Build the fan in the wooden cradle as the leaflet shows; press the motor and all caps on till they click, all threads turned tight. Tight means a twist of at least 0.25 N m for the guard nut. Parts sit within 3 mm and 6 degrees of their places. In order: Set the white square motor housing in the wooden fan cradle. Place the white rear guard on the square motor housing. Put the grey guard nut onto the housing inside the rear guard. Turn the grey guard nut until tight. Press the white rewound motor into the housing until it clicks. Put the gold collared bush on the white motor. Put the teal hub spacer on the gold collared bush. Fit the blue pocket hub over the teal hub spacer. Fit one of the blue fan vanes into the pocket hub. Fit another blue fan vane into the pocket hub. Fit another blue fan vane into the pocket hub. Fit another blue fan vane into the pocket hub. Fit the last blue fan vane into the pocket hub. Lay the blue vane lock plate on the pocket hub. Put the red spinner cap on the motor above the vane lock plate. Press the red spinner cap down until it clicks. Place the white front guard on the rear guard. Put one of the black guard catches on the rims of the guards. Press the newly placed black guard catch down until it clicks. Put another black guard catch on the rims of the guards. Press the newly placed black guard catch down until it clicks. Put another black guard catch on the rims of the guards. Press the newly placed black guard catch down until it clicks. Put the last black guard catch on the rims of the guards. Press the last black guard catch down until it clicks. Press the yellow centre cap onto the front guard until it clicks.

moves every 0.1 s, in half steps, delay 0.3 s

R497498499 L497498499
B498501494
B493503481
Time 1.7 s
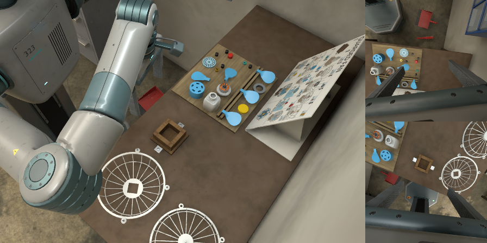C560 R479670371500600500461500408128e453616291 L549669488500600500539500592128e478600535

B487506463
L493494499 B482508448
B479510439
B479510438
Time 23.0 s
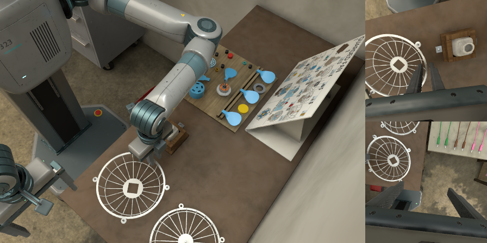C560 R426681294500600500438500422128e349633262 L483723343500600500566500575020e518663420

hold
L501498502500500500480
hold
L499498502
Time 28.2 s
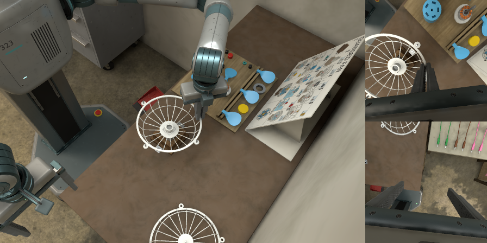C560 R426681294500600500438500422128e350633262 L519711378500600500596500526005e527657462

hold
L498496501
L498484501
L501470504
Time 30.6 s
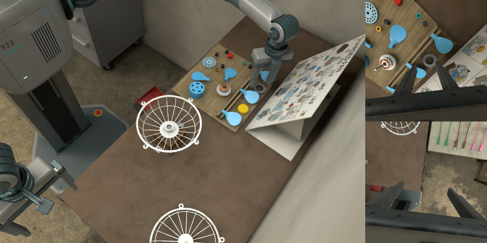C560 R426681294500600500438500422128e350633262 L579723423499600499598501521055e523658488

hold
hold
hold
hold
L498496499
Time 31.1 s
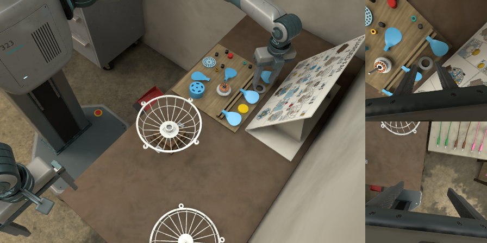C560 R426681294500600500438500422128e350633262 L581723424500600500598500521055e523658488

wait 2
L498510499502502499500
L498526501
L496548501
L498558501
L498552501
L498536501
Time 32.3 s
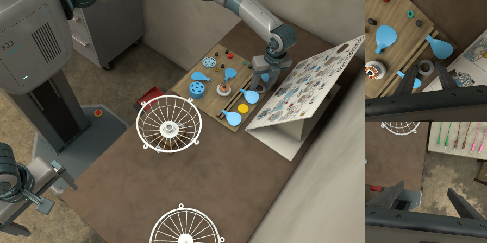C560 R426681294500600500438500422128e350633262 L581734424500600500598500520055e523663487

L498498499499500498483
hold
hold
hold
hold
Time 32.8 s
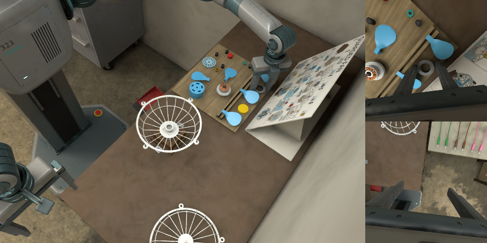C560 R426681294500600500438500422128e350633262 L581734424500600500598500520046e523663487

hold
L498484501
L494466500500498500500
L476442488500486500500
L453426474500468500500
L422424454500444500500e502472501
L397430441501426502500
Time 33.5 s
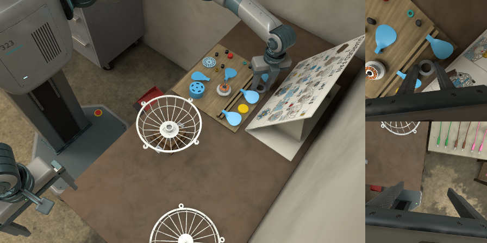C560 R426681294500600500438500422128e350633262 L581733424501600500598499520046e523662488

L381438431501414502500
L374442427499410502500
L371444426499406502500
L369444424499406502500
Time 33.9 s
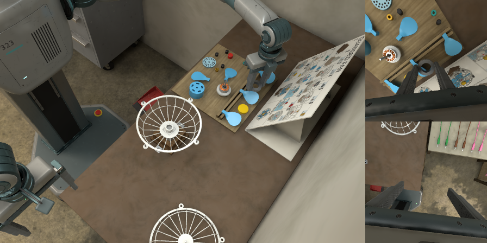C560 R426681294500600500438500422128e350633262 L569721417501600500587499549046e523658489

L370444426501406502500e511486453
L369444424501406502500e513480444
L371446426501406502500
L374448427501406502500
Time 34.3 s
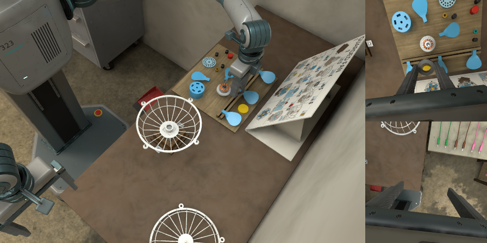C560 R426681294500600500438500422128e350633262 L549712405501600500553500585046e524656485

L379454430498410501500
L381460431498414501500e510472422
Re502502499 L379478432498414501500e506464421
L379498431499414502500e503472413
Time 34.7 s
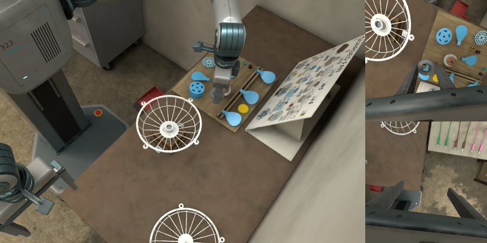C560 R426681294500600500438500422128e350633262 L532705395501600501511499599046e525653478

L387530436501418502500e503496418
L400556444499428502500
L425564460500444500500
L450554473498462501500
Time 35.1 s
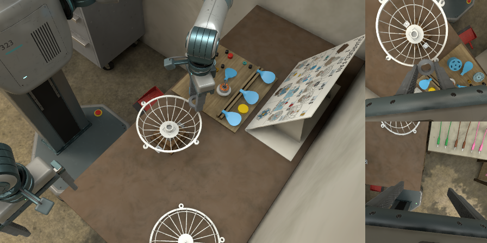C560 R426681294500600500438500422128e350633262 L511701382501600500459500591046e527648462

L473532487
L486516496
hold
L498500501
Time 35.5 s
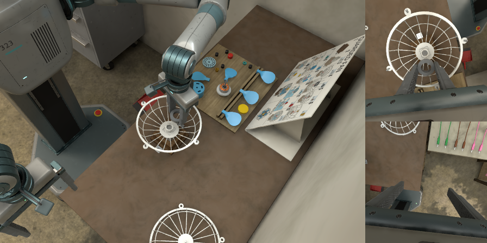C560 R426681294500600500438500422128e350633262 L499710375500600501434500575046e526653455

hold
hold
hold
hold
L501500504
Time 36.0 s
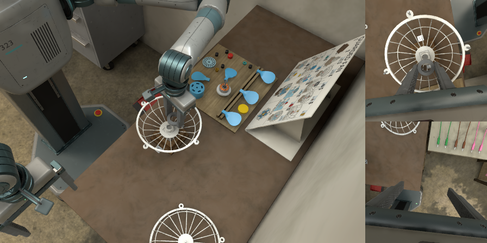C560 R426681294500600500438500422128e350633262 L498711375500600500432500573046e526653454

hold
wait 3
L490500495
L481504487
L473510481
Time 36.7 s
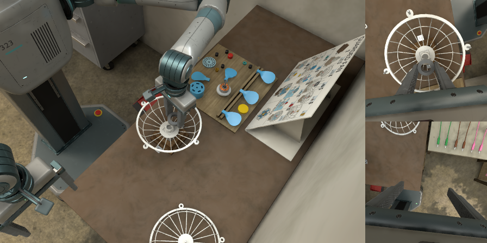C560 R426681294500600500438500422128e350633262 L498712375500600500432500573046e526653455

L473516479
L478520483501500502500
L487522491
L495520497
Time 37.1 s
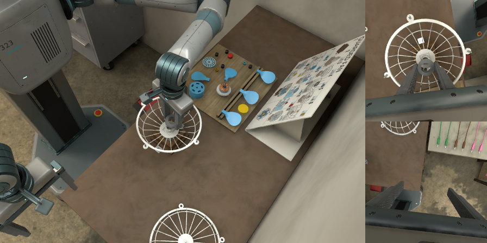C560 R426681294500600500438500422128e350633262 L496713373500600500432500573046e526654452

L498518501
L499520502
L499520502
L499516502
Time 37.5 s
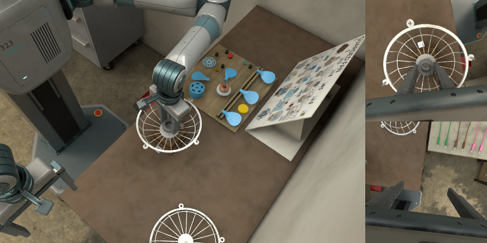C560 R426681294500600500438500422128e350633262 L494717371499600501432499573046e526656449

hold
hold
hold
hold
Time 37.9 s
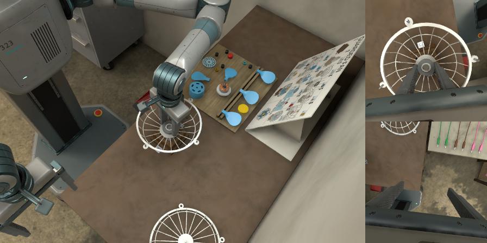C560 R426681294500600500438500422128e350633262 L494719371499600500432499573046e526658450

L501502502500544500500
L501502502500590500500
L499502502500626500500e499496496
L499502502500642500500
L499502502500648500500
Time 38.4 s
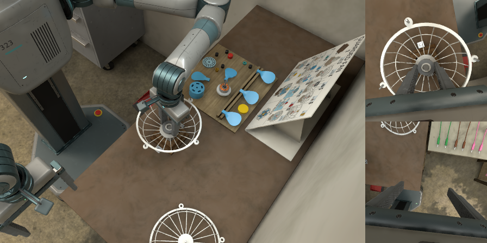C560 R426681294500600500438500422128e350633262 L494719371500600500440500580046e526658450

L499502502500650500500
L499502502502650499500
L499502502500650500500e501492496
L499502502500648500500
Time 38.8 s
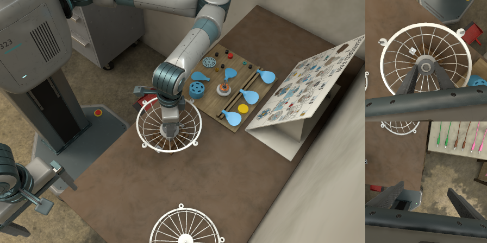C560 R426681294500600500438500422128e350632262 L494719371500600500511500599046e526657450

L499502502500648500500
L499500502500650500500
L499500502500650500500
L499500502500650500500e499496498
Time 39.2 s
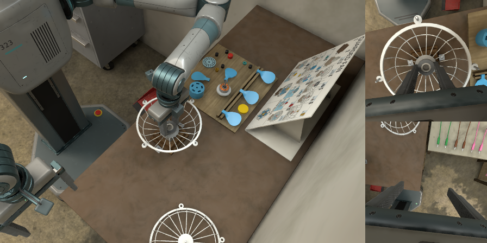C560 R426681294500600500438500422128e350634262 L494719371500600500579500561046e526656449

L499500502500650500500
L499500502500648500500
L499500502500648500500
L499500502500648500500
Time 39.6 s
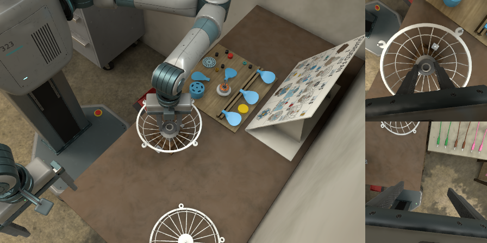C560 R426681294500600500438500422128e350633262 L494719371500600500599500484046e526655449

L499500502500648500500e500498500
L499500502498648501500
L499500502498648501500
L499500502500650500500
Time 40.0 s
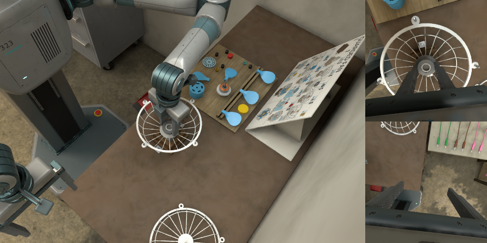C560 R426681294500600500438500422128e350633262 L494719371500600500565500424046e526655449

L499500502500650500500e500496500
L499500502500648500500
L499498502500648500500
L499498502500648500500
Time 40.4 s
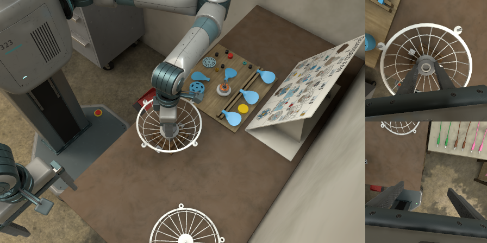C560 R426681294500600500438500422128e350633262 L494719371500600500479500402046e526655450

L499498502501648502500
L499498502501648502500
L499498502500642500500e501496498
L499498502501604502500
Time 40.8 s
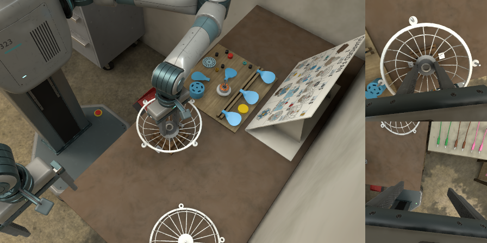C560 R426681294500600500438500422128e350632262 L494719371500600500415500447046e526654450

L499498502501560502500
hold
hold
hold
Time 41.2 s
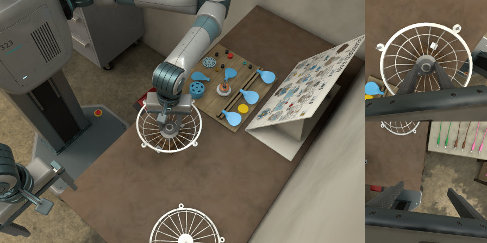C560 R426681294500600500438500422128e350633262 L494719371500600500400500510046e526654450

hold
L499498502500500500512
hold
hold
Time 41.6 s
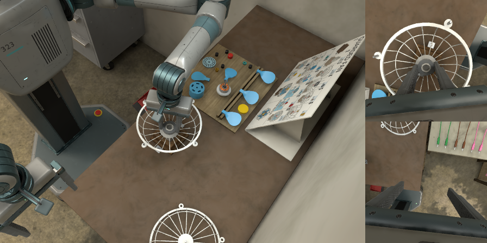C560 R426681294500600500438500422128e350634262 L494719371499600500402499520046e526654450

hold
L499498502500494500500
L499498502500456500500
L498498501500412500500
